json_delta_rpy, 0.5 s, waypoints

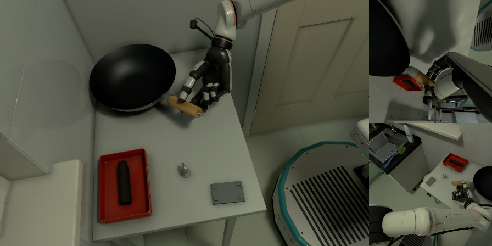R 628 -336 909, 85 52 -8, -19 17 -97, 27, tips 21 45 175, 33 93 178, 9 92 177, -14 61 79, -31 60 72. Base. Camera 753 179 1611, -12 -53 -84, -94 33 -8

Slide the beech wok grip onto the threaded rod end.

{"arm": {"position": {"x": 1.2, "y": -2.1, "z": -0.5}, "rotation": {"roll": -0.1, "pitch": -0.1, "yaw": -0.2}, "grip": 0.24, "thumb": {"thumb_x": -0.3, "thumb_y": -3.2, "thumb_z": 0.2}, "index": {"index_x": 0.2, "index_y": 3.4, "index_z": 0.1}, "middle": {"middle_x": -0.1, "middle_y": 3.5, "middle_z": 0.4}, "ring": {"ring_x": -0.2, "ring_y": 0.3, "ring_z": -0.2}, "little": {"little_x": 0.5, "little_y": 0.0, "little_z": -0.2}}}
